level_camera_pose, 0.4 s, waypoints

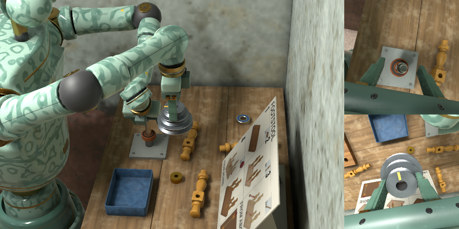R -41 918 1221, 0 100 1, 9 -1 100, 56. L -136 1121 1431, 7 86 50, 99 1 -15, 66. Base. Camera 1992, -3 61 79, 100 5 0
R490730555500600501509499600056 L466780608507586550599501485066 B500500500

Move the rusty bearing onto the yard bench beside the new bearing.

R490729555500600501509499600042 L466793608506587549599501485066
